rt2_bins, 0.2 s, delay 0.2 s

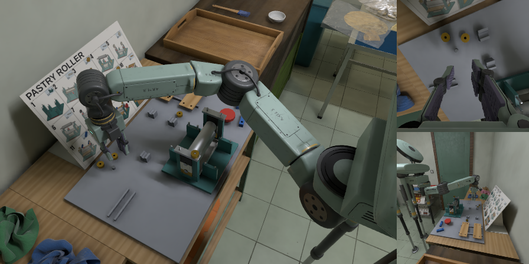R 804 79 116, -1 0 -100, -36 -93 0, 34. Camera 345 428 845, 30 -56 -77, -88 -47 0

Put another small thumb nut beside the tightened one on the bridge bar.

0 143 133 112 128 128 145 183
